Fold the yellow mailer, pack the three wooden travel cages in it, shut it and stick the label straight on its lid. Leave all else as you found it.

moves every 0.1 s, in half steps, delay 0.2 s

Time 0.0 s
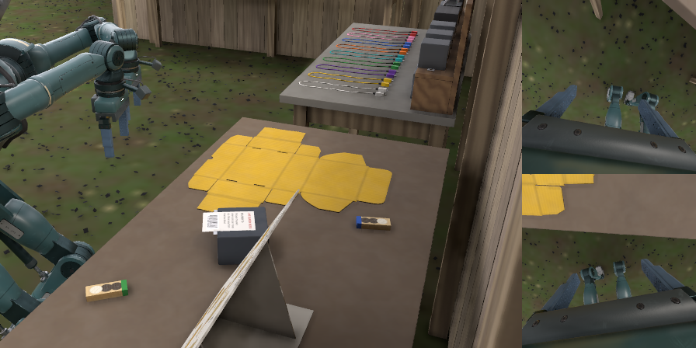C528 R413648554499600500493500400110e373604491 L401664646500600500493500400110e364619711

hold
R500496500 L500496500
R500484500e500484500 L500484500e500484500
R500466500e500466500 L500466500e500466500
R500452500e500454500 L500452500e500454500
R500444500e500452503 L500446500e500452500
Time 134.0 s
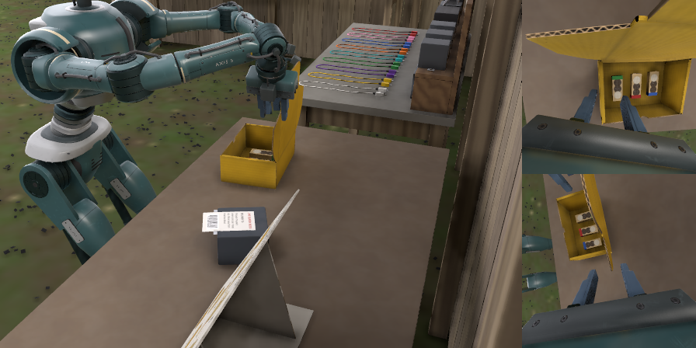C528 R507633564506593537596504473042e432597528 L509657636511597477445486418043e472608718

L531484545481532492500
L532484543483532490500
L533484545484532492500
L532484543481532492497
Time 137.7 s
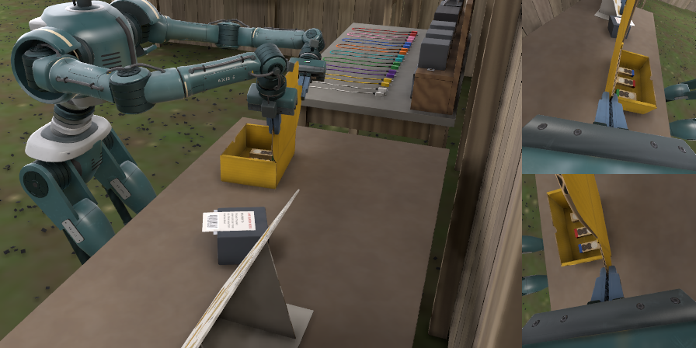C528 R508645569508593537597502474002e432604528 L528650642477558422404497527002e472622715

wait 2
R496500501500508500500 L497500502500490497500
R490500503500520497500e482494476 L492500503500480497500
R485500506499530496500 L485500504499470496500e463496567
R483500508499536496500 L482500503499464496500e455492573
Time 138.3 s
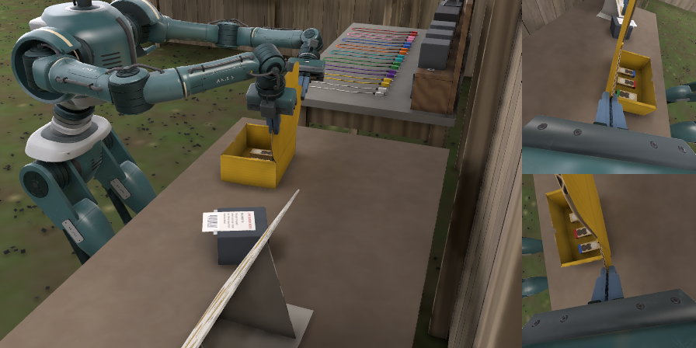C528 R507645569511593536595501468002e430603526 L527650642483558421402498520002e470623720

R483500508499538496500 L480500503499460496500
R482500509499540496500 L480500503499460496500
R483500510499540496500 L480502500499460496500
R483500510502540496500 L482502499499460496500
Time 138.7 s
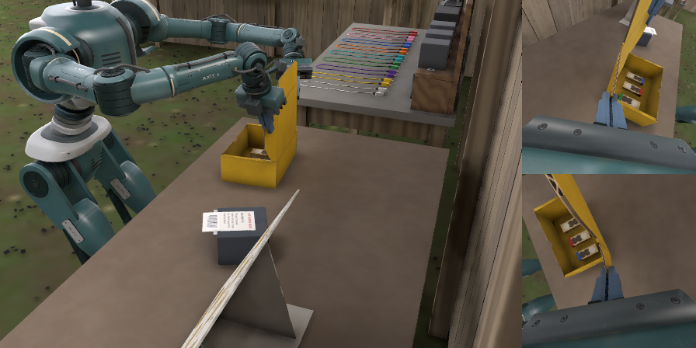C528 R503645571524592530583497444002e424602519 L523650642507558419400502493002e460621734

R486502511502540496500 L482502499499462496500
R487500512501540494500 L482502499499462496500
R487502512501540494500 L482504496499462496500
R488502511502538496500 L482504493499462496500
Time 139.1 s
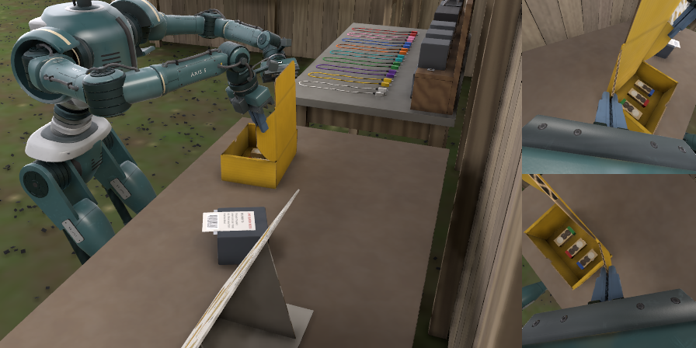C528 R500645574535591522563495422002e421600516 L518651642532555423407504465002e453618742

R490502513504538495500e497484500 L482504493498464497500
R491502514502538493500e504486505 L484506492498464497500
R492502516502538493500e509492508 L486506491498462497500
R492502516504538495500e510494510 L487506490498460497500
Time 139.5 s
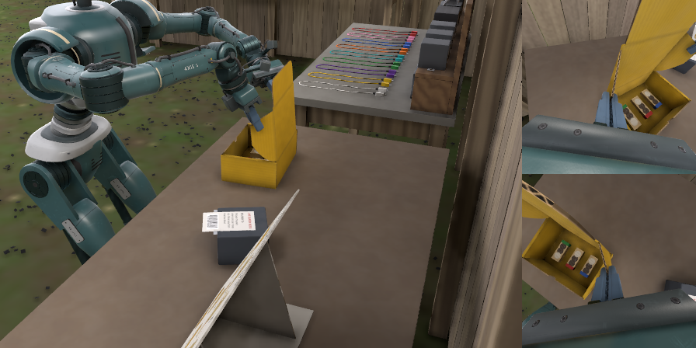C528 R497646576543589512539494408002e421598516 L514651640553552433420505441002e451618744

R492502516504538492500 L487506490495462496500
R490504517504538489500 L487508490495462494500
R489506518505538486500 L486510491494464492500
R488508517504536482500 L484514492493464488500
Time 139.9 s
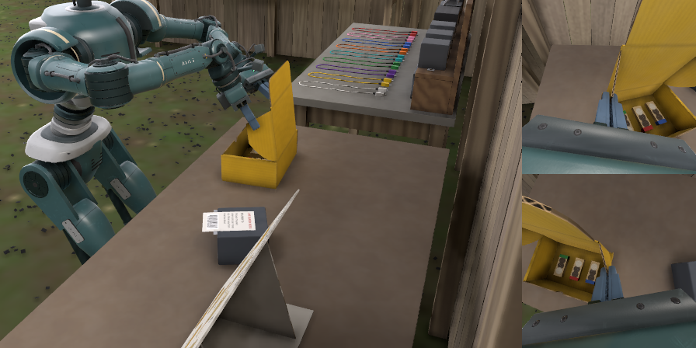C528 R496646580550587501511494401002e423597519 L511652638572547448440505420002e453626739

R486510518503534480500 L484516492491466484500
R486512518504534479500 L486516491489466486500
R488512517506532478500 L486518491488468484500
R488514517507530475500e521512522 L486520491488470481500e504558445
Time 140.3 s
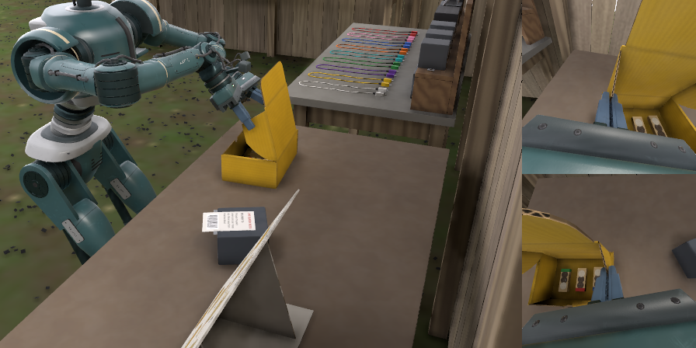C528 R493649583560579488485496401002e427599523 L507654636587534465462502408002e456639730

R482520513500520470500 L486524495489478476500
R479526508495508466500 L487528502492490469500
R479526506493502468500 L489528506495498469500
R484522505495500474518 L492524506498498474500
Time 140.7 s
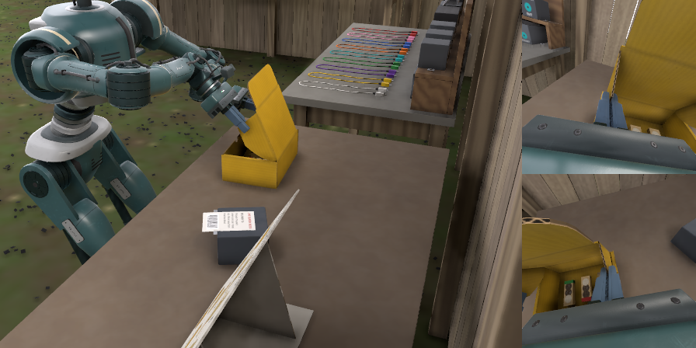C528 R489653586573565478471501404002e431603527 L504658635596514475476497403002e454650723

R490514503498500484500 L497516502499498486500
R494506502 L500508500501498494500
hold
R500500500500500500504
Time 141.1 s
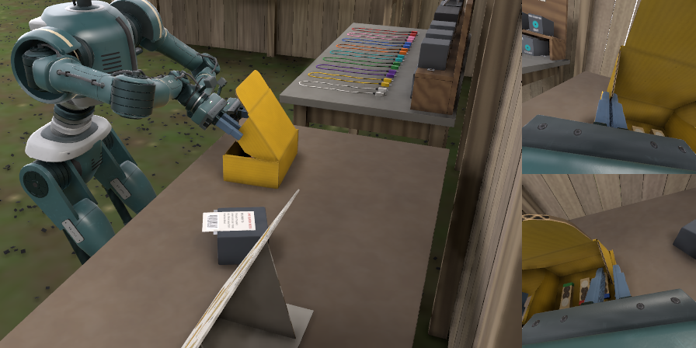C528 R487656587581554477471502404020e432607528 L503661635597501475475497403002e451653724

R498500501 L500502500
R496496501500500500507
R472476506498498501500e499480498
R443452510496496505505e496464495
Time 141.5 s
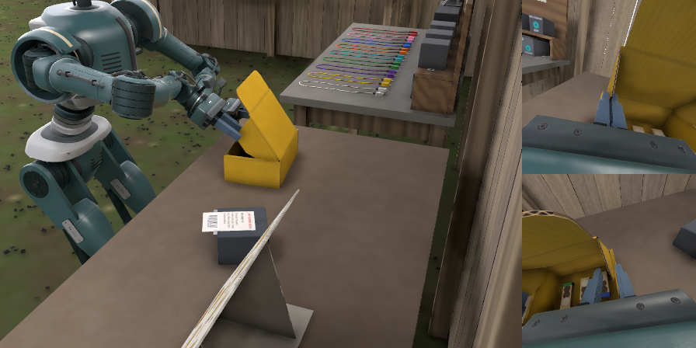C528 R486655587581554477471502404031e432607528 L503661635597501476476497403002e451653724

R450448500490488513500
R483456480484482519504
R507464470482478523500 L502502499
R513468468481476524505
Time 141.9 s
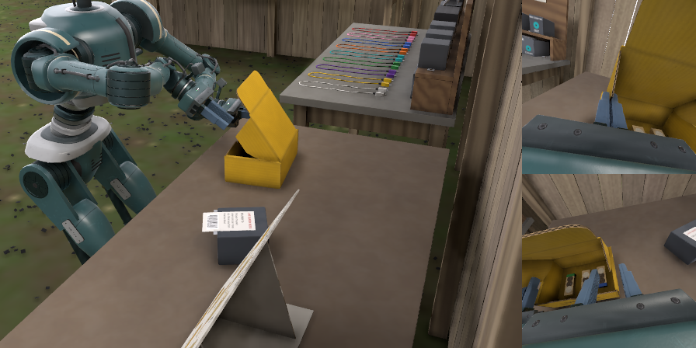C528 R478646586578559479479494402040e429598524 L503661635597501476476497403002e451654724

R515470466481476524500
R515470466482476523505
R515470466481476522500
R515470466479476523504e472466486
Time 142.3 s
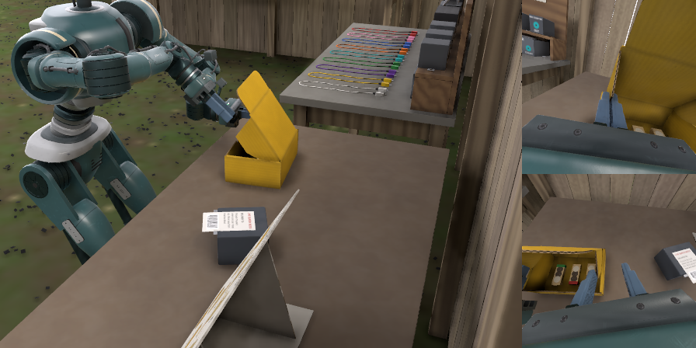C528 R481639579570570484499478402050e420591517 L503661635597501476476497403002e451654724

R516472468481476524500
R517472470482476523500
R518474481481474522500
R520476497482472519500
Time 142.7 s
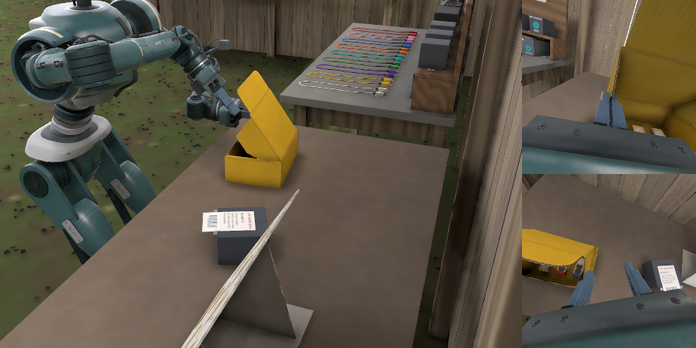C528 R484633573560579485520467408054e415585515 L503661635597501476476497403002e451653724

R524480515483470518500
R528482524485470516500
R530482530485470516500
R528482531484468515500
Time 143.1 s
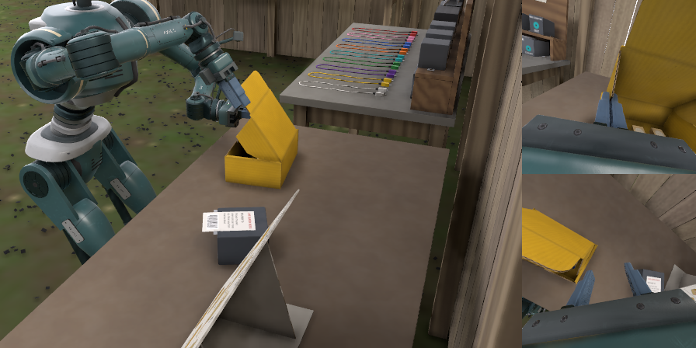C528 R489628574552584487544461419054e418581519 L503661635597501476476497403002e451653724

R527484533484468515500
R527484533485468516500
R528486544486468515500e535486551
R529490559486468515500e538484561
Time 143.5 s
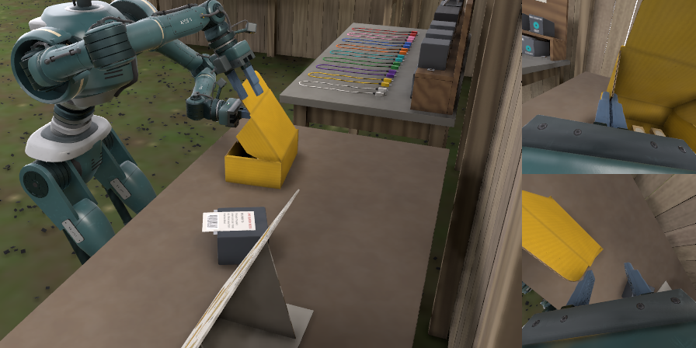C528 R495625581545589489566459437054e425579528 L503661635597501476476497403002e451653724

R527496580488470514500
R524502597488472511500
R520504604490474510500
R519504606492474509500
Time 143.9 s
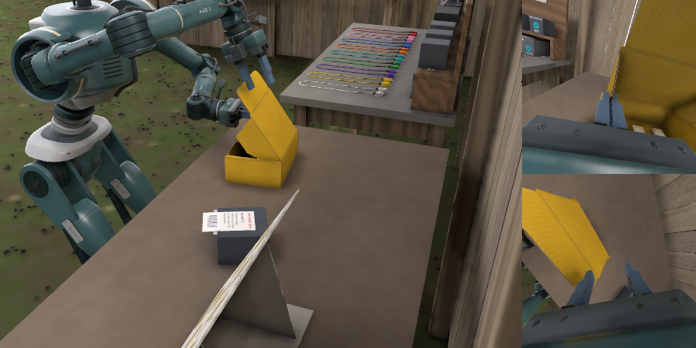C528 R501623597538592490582462457054e434577543 L503661635597501476476497403002e451653724

R516504592493478508500e527502590
R513504575495482506500e518502574
R509502546498488504500e509502546
hold
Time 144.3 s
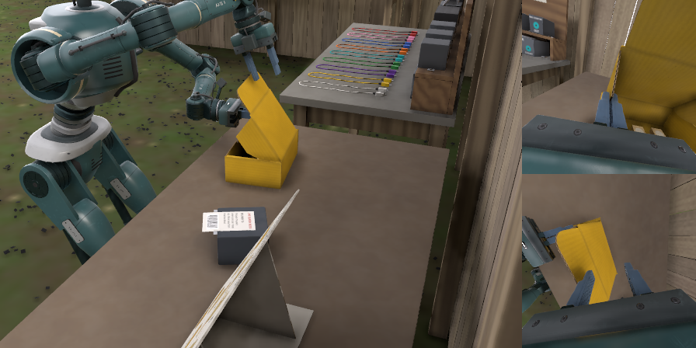C528 R504624617533594490590465473054e441578562 L503661635597501476476497403002e451653724

hold
hold
R497510502
R492522506500498500500
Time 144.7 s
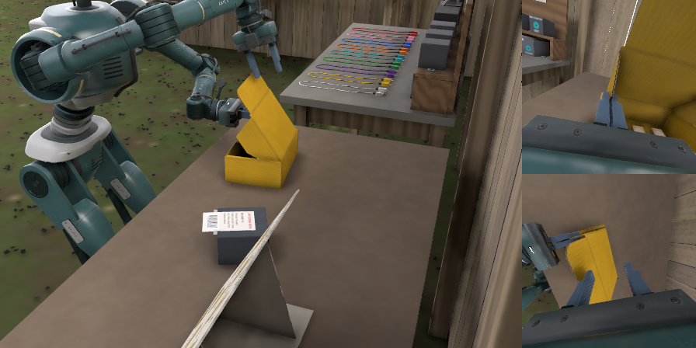C528 R505624619533594491591466475054e441578564 L503661635597501476476497403002e451653724

R485528506500496500500
R476528505
R476534505500500500503
R481540504500500500503
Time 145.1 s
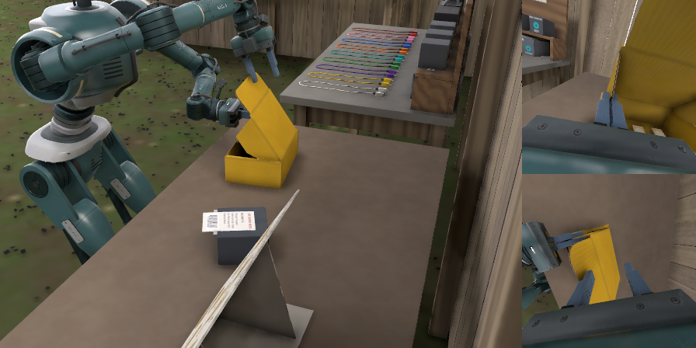C528 R501629620534594492591465477053e441579562 L503661635597501476476497403002e451653724

R490548503
R496550501
R496550501
R493546500
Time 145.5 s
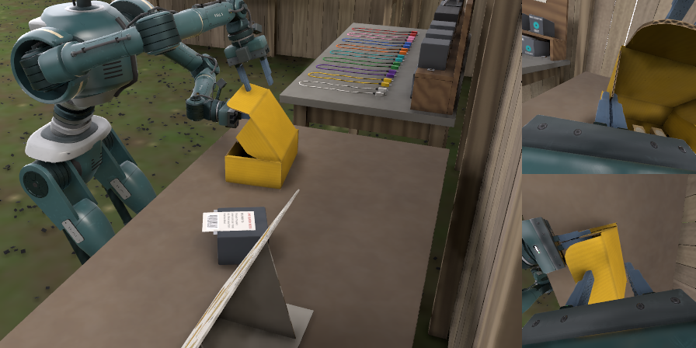C528 R498637621533594492591466477056e442583560 L503661635597501476476497403002e451653724

R496538501
R500524500e502504503 L502498499501500502518
R502498499
R500478500 L500498500501500502526
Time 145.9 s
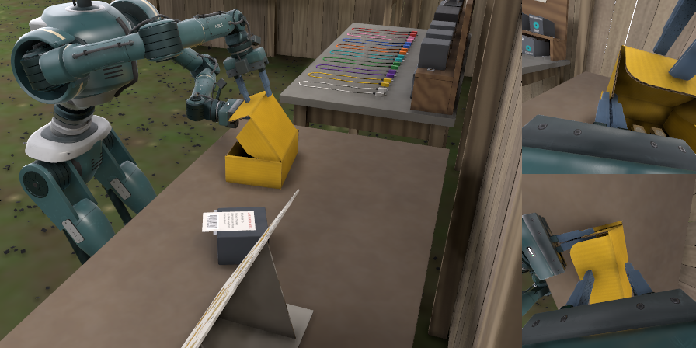C528 R498643621534594492591465477056e443585560 L503661635597501476476497403002e451653724

R498480501 L496498501
R500492500 L490500503500498500536
L466500505
L446502511502496499532e487510502
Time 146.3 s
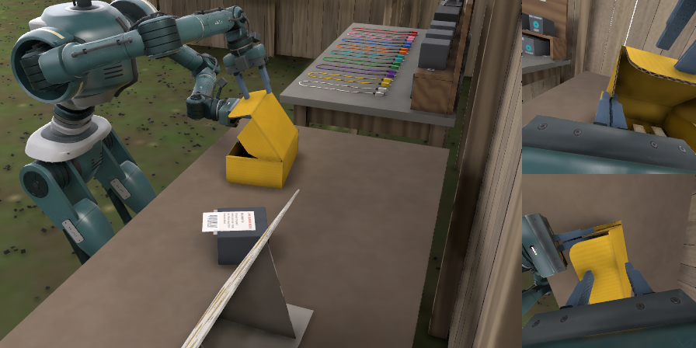C528 R497640621533594492591466477056e443583560 L502661635597502476476498403008e451653724

L448502524
L467502537500498503500
L499502558500504513500
L526502568502506526500
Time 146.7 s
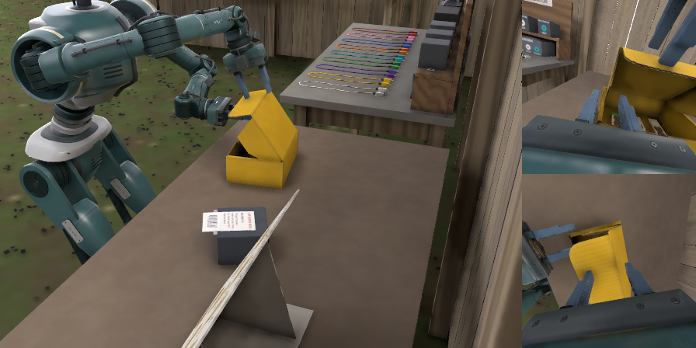C528 R497640621533594492591466477057e443583560 L493661639597502478478498402039e448654725

L539502556499506533500
L541502535495506536500
L541502525491506539500
L538502521490504540500
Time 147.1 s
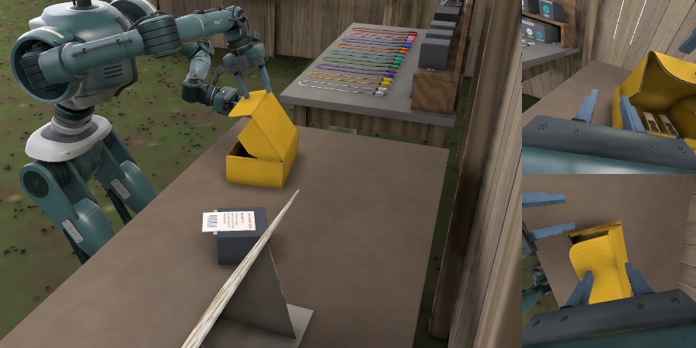C528 R497640621533594492591466477057e443583560 L499662651593523473475492404040e445639741

L539504519491504539500
L540506513491506539500
L542508503491510539500e508456511
L544510495490514537500
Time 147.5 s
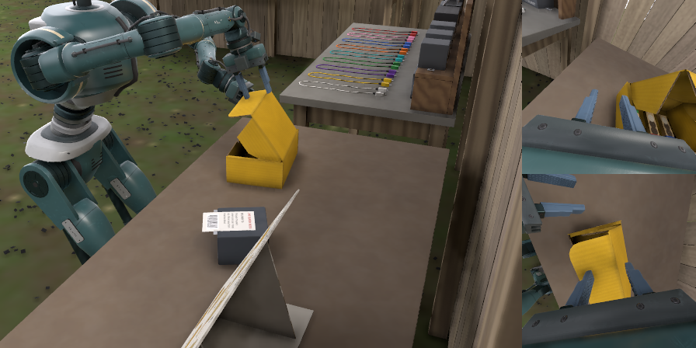C528 R497640621533594492591466477057e443583560 L507662655582547468475479406040e445628746

L544512489490514537500
L542516486490516537500
L541516482489516536500
L542514483489516536500
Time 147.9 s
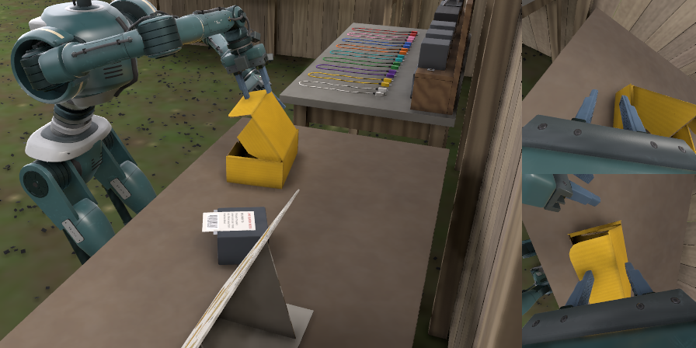C528 R497640621533594492591466477056e443583560 L516664654566562458473467409040e447623745

L542514483489516536500
L542514483491516534500
L541516482491516534500
L543514481490516537500
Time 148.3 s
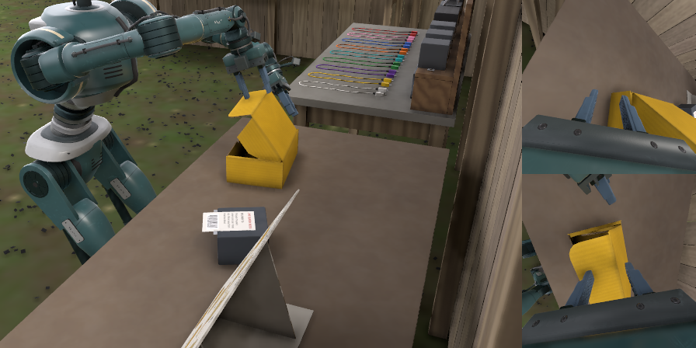C528 R497640621533594492591466477056e443583560 L526668650540574445473452416040e456623738

L542514483490516537500
L540516480491516534500
L529522461489516533500
L512528439491518532500
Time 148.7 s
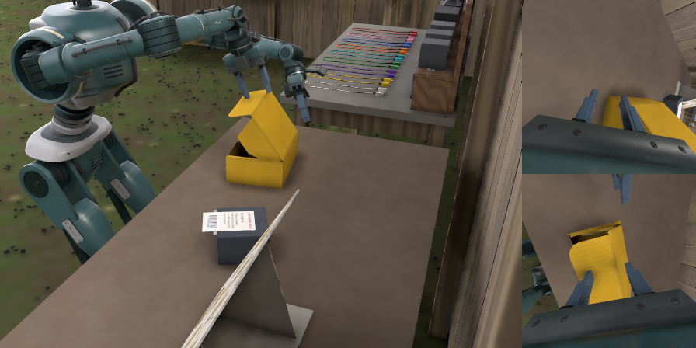C528 R497640621533594492591466477056e443583560 L535671646513577437478440423040e466626723

L491534417493516528500
L475534406493514520500
L472530416494512515500
L477524435497508512500
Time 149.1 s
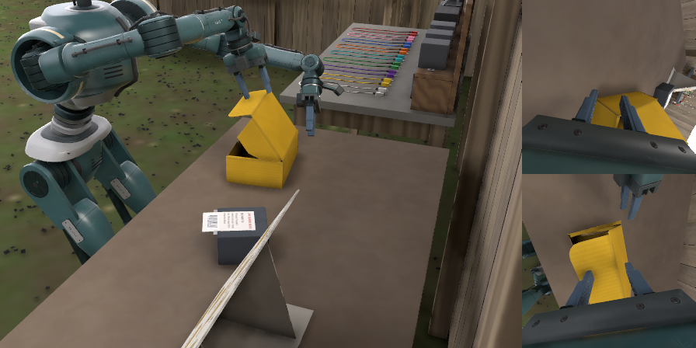C528 R497640621533594492591466477056e443583560 L534677629489573432482431430040e474631703

L488514464499504506500
hold
L501502502500500500500
hold
